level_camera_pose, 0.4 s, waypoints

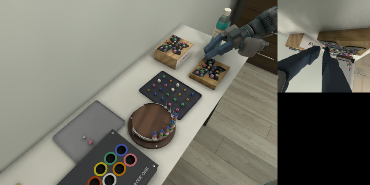R 282 510 605, -84 51 -19, 22 0 -98, 12. Base. Camera 565, 0 78 63, 100 0 0
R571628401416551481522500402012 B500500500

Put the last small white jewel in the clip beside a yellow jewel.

R569622400416551481522500402010
